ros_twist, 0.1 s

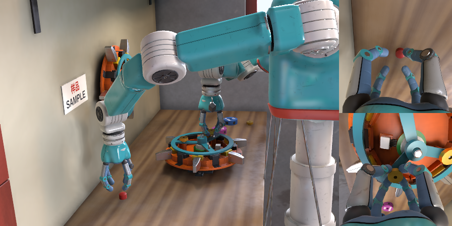R 314 -133 104, 1 2 -100, 83 -56 0, 21, tips 0 -18 122, 17 0 123, 0 17 122, -17 0 122. L 535 172 46, 0 -1 -100, -48 -88 1, 41, tips 0 27 123, 26 0 123, 0 -27 123, -27 0 123. Base. Camera 98 1233 592, 24 -93 -29, -97 -24 -5

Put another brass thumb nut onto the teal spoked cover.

right_twist: {linear: {x: 0.001, y: -0.006, z: -0.002}, angular: {x: -0.01, y: 0.03, z: -2.07}}
right_gripper: {position: 0.007}
right_thumb: {thumb_x: 0.000, thumb_y: -0.011, thumb_z: 0.014}
right_index: {index_x: 0.016, index_y: 0.000, index_z: 0.015}
right_middle: {middle_x: 0.000, middle_y: 0.000, middle_z: 0.000}
right_ring: {ring_x: -0.017, ring_y: 0.000, ring_z: 0.017}
left_twist: {linear: {x: 0.000, y: 0.000, z: 0.000}, angular: {x: 0.00, y: 0.00, z: 0.00}}
left_gripper: {position: 0.041}
left_thumb: {thumb_x: 0.000, thumb_y: 0.000, thumb_z: 0.000}
left_index: {index_x: 0.000, index_y: 0.000, index_z: 0.000}
left_middle: {middle_x: 0.000, middle_y: 0.000, middle_z: 0.000}
left_ring: {ring_x: 0.000, ring_y: 0.000, ring_z: 0.000}
cmd_vel: {linear: {x: 0.000, y: 0.000}, angular: {z: 0.00}}
